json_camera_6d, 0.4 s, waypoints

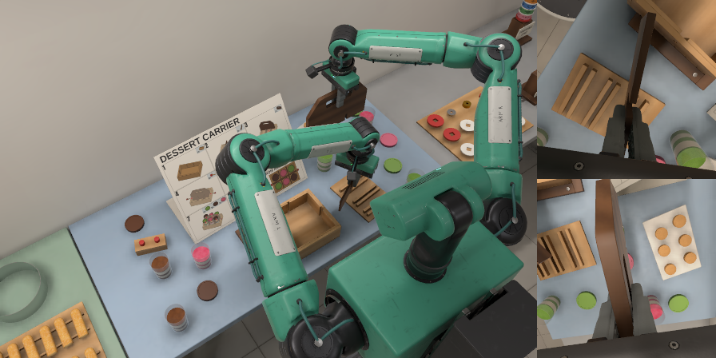R 204 -231 1437, 4 60 80, -54 -66 52, 12. L 249 7 1435, 3 59 81, -88 -37 30, 5. Base. Camera 1280, -3 -60 -80
{"right": {"position": [0.204, -0.231, 1.437], "rotation": [-0.838, 0.454, -0.303, -0.544, -0.657, 0.521], "gripper": 0.012}, "left": {"position": [0.249, 0.007, 1.435], "rotation": [-0.474, 0.719, -0.509, -0.880, -0.366, 0.302], "gripper": 0.005}, "base": [0.000, 0.000, 0.000]}

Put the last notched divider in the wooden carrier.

{"right": {"position": [0.204, -0.231, 1.437], "rotation": [-0.838, 0.453, -0.303, -0.544, -0.657, 0.521], "gripper": 0.000}, "left": {"position": [0.181, 0.031, 1.415], "rotation": [0.016, 0.803, -0.596, -1.000, 0.028, 0.012], "gripper": 0.000}, "base": [0.000, 0.000, 0.000]}
